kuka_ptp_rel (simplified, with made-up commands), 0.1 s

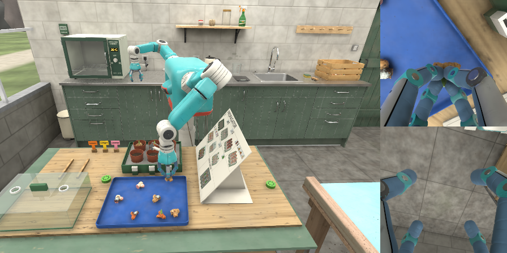R joints 72 101 -62 128 107 -88 -6, 326 -395 246, 0 -1 -100, 64 77 0, 80, tips 0 -46 123, 46 0 123, 0 47 123, -47 0 123. L joints 41 120 -85 111 -72 45 -100, 218 615 79, 0 -1 -100, -7 -100 1, 4, tips 0 9 123, 8 0 123, 0 -9 124, -10 0 123. Torso joints 536. Base. Camera 306 1380 692, -21 -87 -45, -97 22 2

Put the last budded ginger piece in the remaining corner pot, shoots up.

R: PTP_REL {A1 -0.02, A2 0.06, A3 0.00, A4 0.00, A5 0.01, A6 0.03, A7 -0.06}
R: GRIP(79.5)
L: PTP_REL {A1 0.11, A2 -0.24, A3 2.69, A4 1.68, A5 -1.21, A6 1.94, A7 12.71}
L: GRIP(0.0)
